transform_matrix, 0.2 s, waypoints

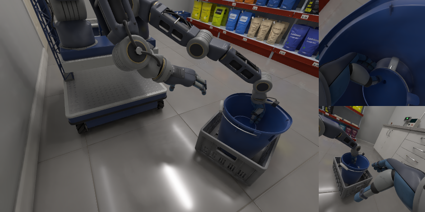R 678 134 466, -23 45 -86, 59 77 24, 81, tips 13 -11 103, 18 89 104, 3 89 106, -11 90 102. L 739 555 181, 19 -42 -89, 1 -90 43, 27, tips 13 -20 104, 20 -59 105, 5 -59 105, -9 -34 55. Camera 1003 -139 735, -67 36 -65, 45 89 3
right matrix: -0.771 0.594 -0.232 0.678 0.454 0.767 0.454 0.134 0.447 0.244 -0.860 0.466; gripper: 0.081; thumb: 0.013 -0.011 0.103; index: 0.018 0.089 0.104; middle: 0.003 0.089 0.106; ring: -0.011 0.090 0.102
left matrix: 0.982 0.015 0.187 0.739 0.094 -0.902 -0.422 0.555 0.162 0.432 -0.887 0.181; gripper: 0.027; thumb: 0.013 -0.020 0.104; index: 0.020 -0.059 0.105; middle: 0.005 -0.059 0.105; ring: -0.009 -0.034 0.055

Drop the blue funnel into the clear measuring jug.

right matrix: -0.770 0.593 -0.234 0.678 0.453 0.768 0.453 0.134 0.448 0.243 -0.860 0.466; thumb: 0.013 -0.010 0.104; index: 0.018 0.089 0.105; ring: -0.011 0.090 0.103
left matrix: 0.982 0.015 0.187 0.738 0.094 -0.901 -0.424 0.559 0.162 0.434 -0.886 0.216; gripper: 0.028; thumb: 0.012 -0.019 0.104; index: 0.020 -0.059 0.104
